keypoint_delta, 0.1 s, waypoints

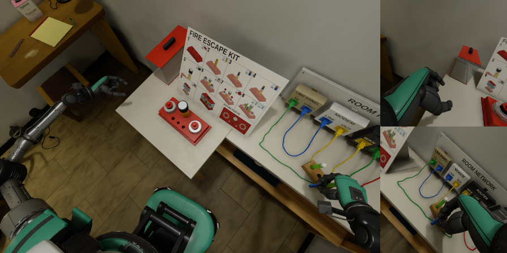R 355 648 -1, -7 100 4, 43 -1 90, 1, tips 15 38 124, 24 53 125, 6 55 125, -10 43 56, -22 42 51. L -403 654 434, 79 62 -1, -2 2 -100, 28, tips 15 -17 124, 15 -76 125, 6 -43 74, -10 -40 66, -21 -39 59. Base. Camera 754, -12 94 33, 99 13 0

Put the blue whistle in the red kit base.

R498499502503499504499500496t500507498i499497499m500496498r500501500l500500500 L499503502501498505500498496t500499500i500499500m500500501r500501500l500500499 B518543469
